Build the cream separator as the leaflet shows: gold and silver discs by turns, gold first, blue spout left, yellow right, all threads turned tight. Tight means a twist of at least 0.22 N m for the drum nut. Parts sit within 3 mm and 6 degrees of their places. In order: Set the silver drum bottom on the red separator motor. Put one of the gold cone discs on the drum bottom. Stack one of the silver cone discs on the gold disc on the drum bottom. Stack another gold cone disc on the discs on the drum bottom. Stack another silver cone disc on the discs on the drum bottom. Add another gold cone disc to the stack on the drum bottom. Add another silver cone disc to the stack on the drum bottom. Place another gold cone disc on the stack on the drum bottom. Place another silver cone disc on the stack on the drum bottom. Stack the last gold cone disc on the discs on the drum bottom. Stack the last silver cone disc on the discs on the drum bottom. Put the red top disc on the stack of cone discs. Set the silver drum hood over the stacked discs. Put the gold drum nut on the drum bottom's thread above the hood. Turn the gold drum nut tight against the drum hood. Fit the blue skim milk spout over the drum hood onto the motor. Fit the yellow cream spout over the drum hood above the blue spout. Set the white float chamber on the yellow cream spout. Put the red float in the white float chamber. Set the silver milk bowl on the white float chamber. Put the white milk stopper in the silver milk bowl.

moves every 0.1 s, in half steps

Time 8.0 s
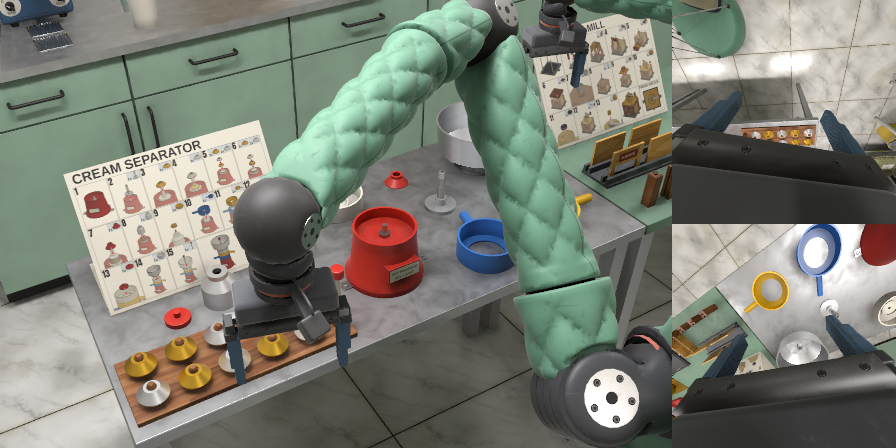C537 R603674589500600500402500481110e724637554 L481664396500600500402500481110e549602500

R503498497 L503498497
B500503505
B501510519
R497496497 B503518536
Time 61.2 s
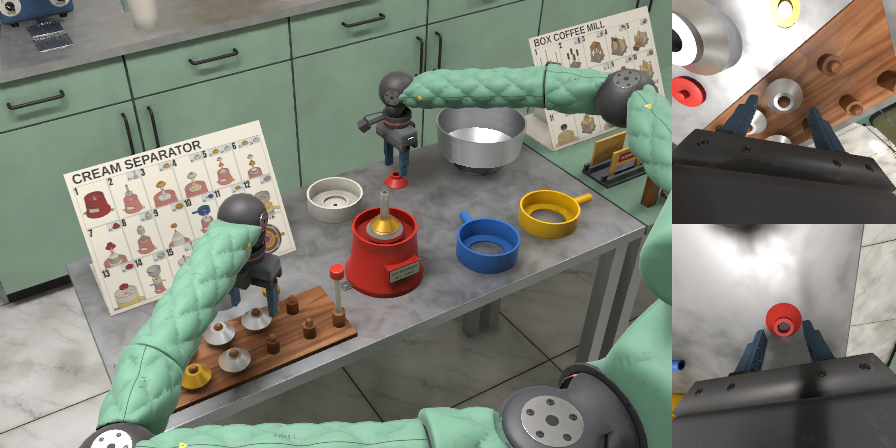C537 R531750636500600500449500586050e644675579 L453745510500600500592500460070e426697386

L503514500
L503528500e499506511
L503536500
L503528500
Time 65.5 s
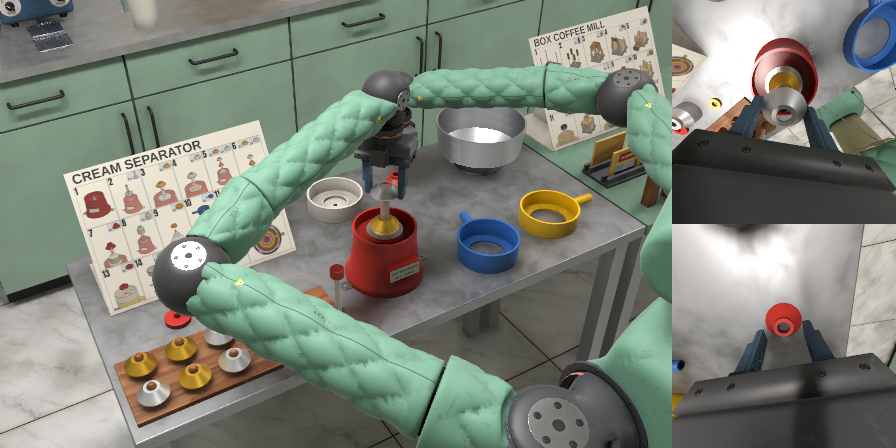C537 R531750636500600500449500586050e644674579 L519708550500600500592500460058e443674451

hold
L503496500
L503498500
L503506500
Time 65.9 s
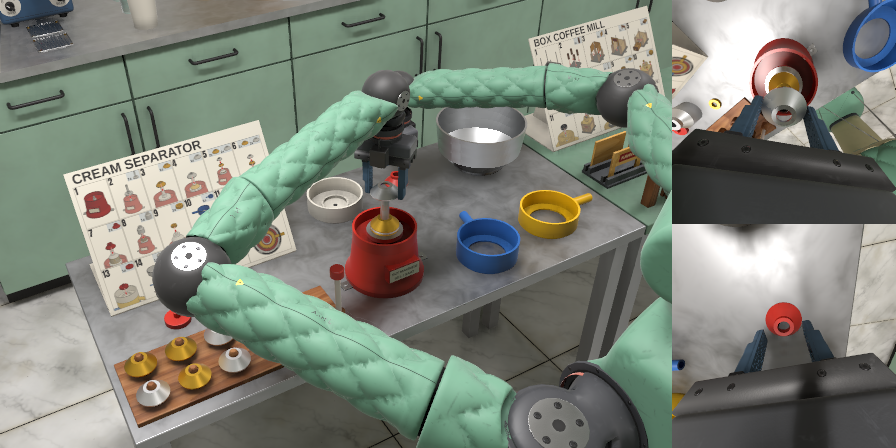C537 R532750636500600500449500586050e644674579 L519709550500600500592500460058e443674452

L503516500
L503522500
L503524500
L503530500
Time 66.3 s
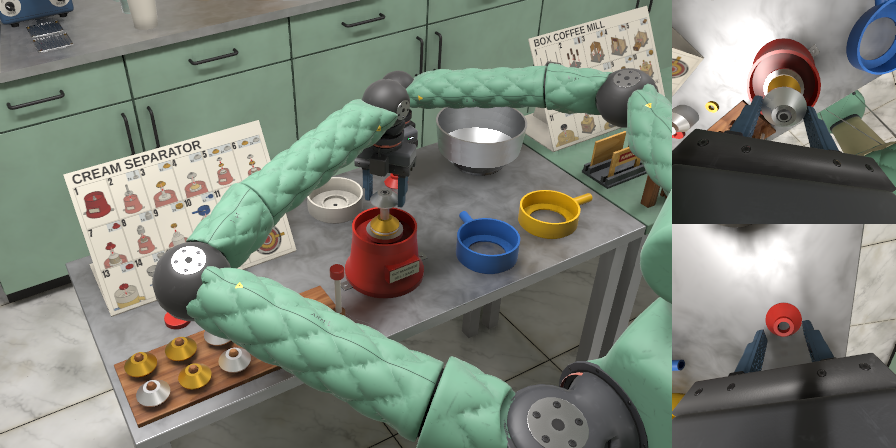C537 R531750636500600500449500586050e644674579 L519714551500600500592500460058e443677452

L501538499
L501548499
L501552499
L503540497e500520506
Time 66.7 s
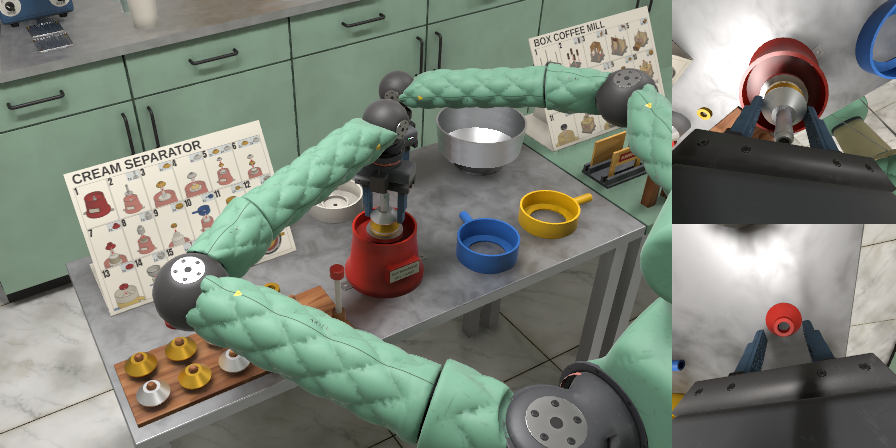C537 R531750636500600500449500586050e644674579 L519725551500600500592500460058e442682452

L501524499e502516509
L503508500e502512509
hold
hold
L503496497500500500512
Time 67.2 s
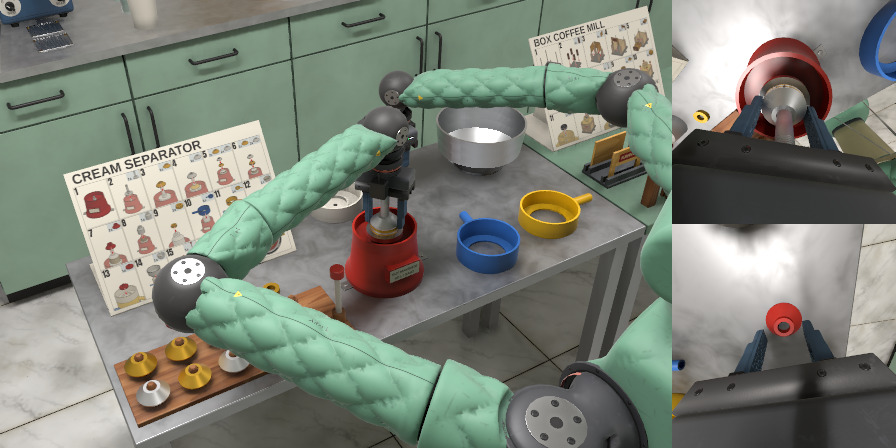C537 R531750636500600500449500586050e644674579 L519727551500600500592500460058e442683452

hold
hold
hold
hold
L503498500
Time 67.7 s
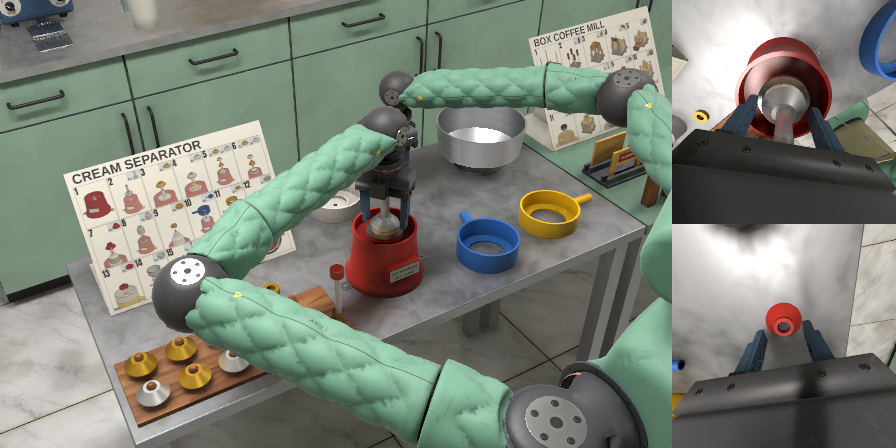C537 R531750636500600500449500586050e644674579 L519727551500600500592500460070e442683451

hold
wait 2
L501486499
L501470499
L499446496
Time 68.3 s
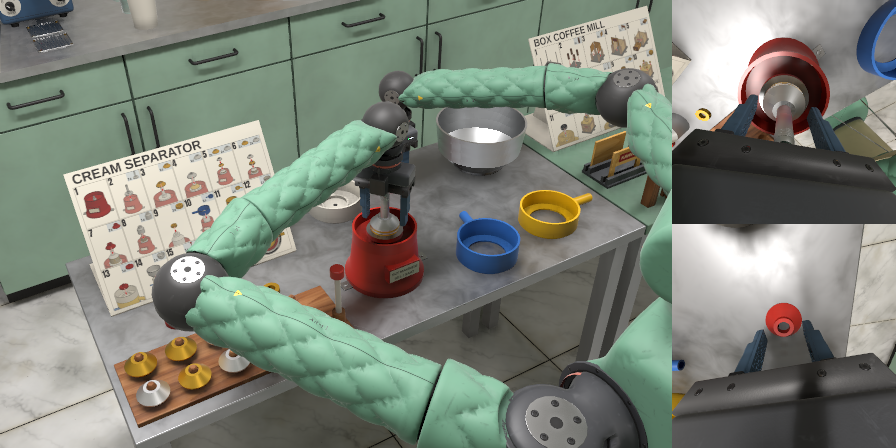C537 R531750636500600500449500586050e644674579 L519723551500600500592500460070e442682452

L493426493
L475414484
L458416474
L434434459e480484448
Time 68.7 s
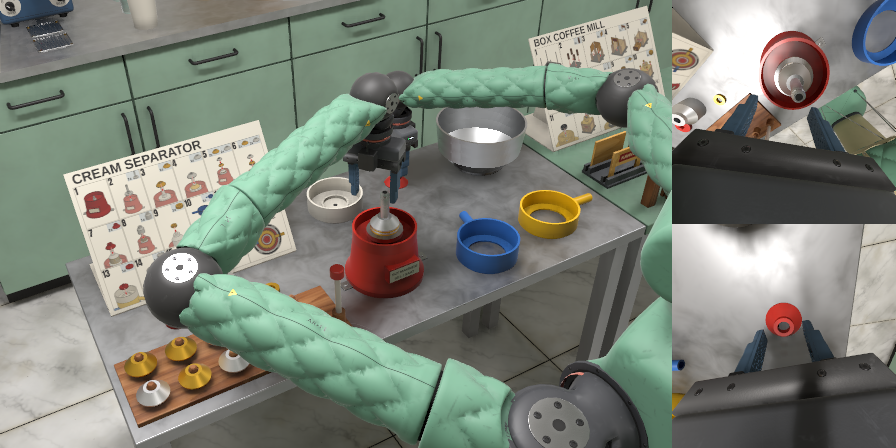C537 R531750636500600500449500586050e644674579 L512706547500600500592500460070e441675447

L418464450
L407486444
L408506442
L407520441
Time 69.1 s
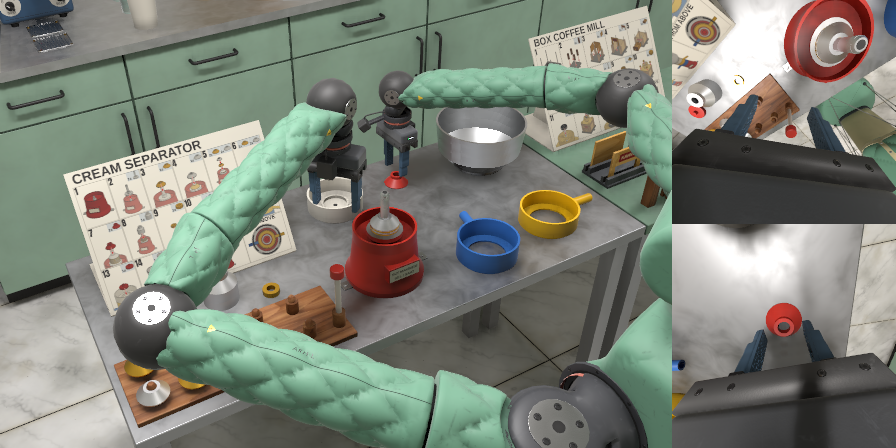C537 R531750636500600500449500586050e644675579 L492705535500600500592500460070e434677429

L410526444e475530421
L412532447e479528422
L412536447e482534425
L414540446e484536425
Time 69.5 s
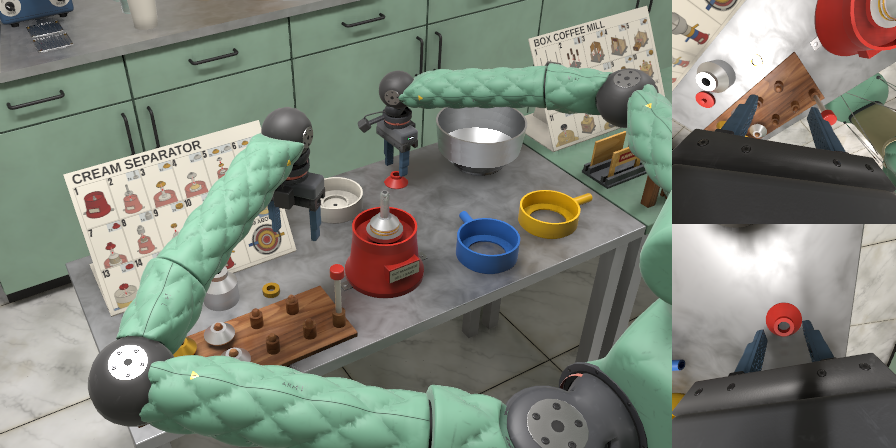C537 R531750636500600500449500586050e644675579 L473713523500600500592500460070e429683410

L411540445e487536426
L412540447e491532430
L411540445e494528427
L414540446
